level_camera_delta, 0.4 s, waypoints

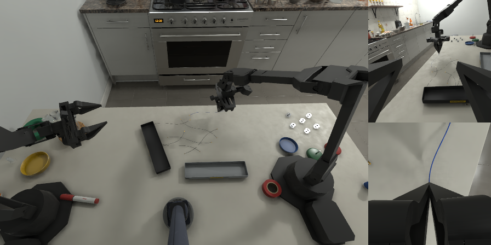R 169 624 526, -3 100 -1, -19 1 98, 0. L -272 439 349, 88 10 46, 44 20 -88, 66. Camera 659, 0 81 59, 100 0 0

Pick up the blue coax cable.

R499471502500500500500 L500500500500500500500
